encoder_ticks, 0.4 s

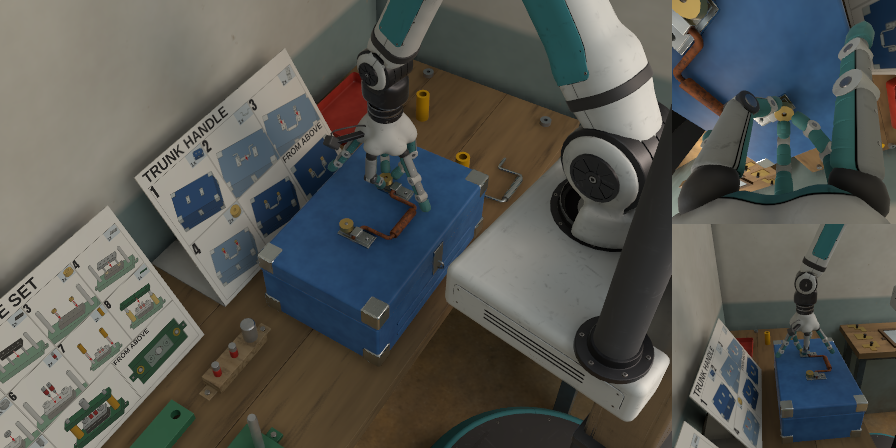R joints 3 31 126 -1 23 78, 472 -24 181, 0 -1 -100, 16 -99 1, 20, tips 0 -18 147, 95 -31 143, 10 15 146, -10 14 146, -99 -33 140. Torso joints 860. Base. Camera -197 744 1213, 48 -45 -75, -73 -68 -5
2085,2403,3477,2041,2310,2935,20,0,-18,147,95,-31,143,10,15,146,-10,14,146,-99,-33,140,860,0,0,2048

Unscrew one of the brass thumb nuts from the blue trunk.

2084,2404,3474,2036,2315,2400,5,0,-9,142,100,-32,139,7,8,142,-6,8,143,-99,-32,141,860,0,0,2048
